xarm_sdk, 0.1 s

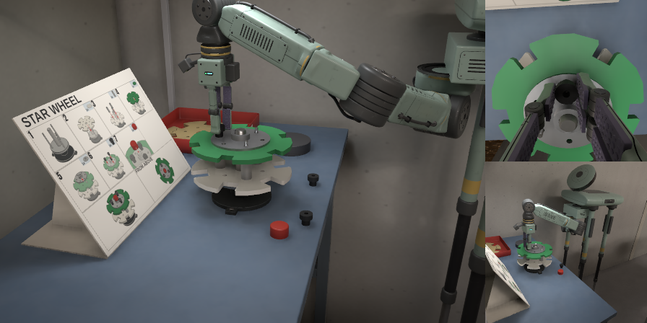R 705 240 1038, 0 0 -100, -5 -100 0, 25. Base. Camera 356 1204 1380, 27 -88 -39, -96 -29 -1
arm.set_servo_cartesian([705.3, 239.7, 1037.9, -179.9, 0.1, -2.6])
arm.set_gripper_position(176)
base.move(0.0, 0.0, 0.0)

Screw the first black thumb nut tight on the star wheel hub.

arm.set_servo_cartesian([705.2, 240.0, 1037.9, -179.9, 0.1, -3.8])
arm.set_gripper_position(107)
base.move(0.1, 0.0, 0.0)
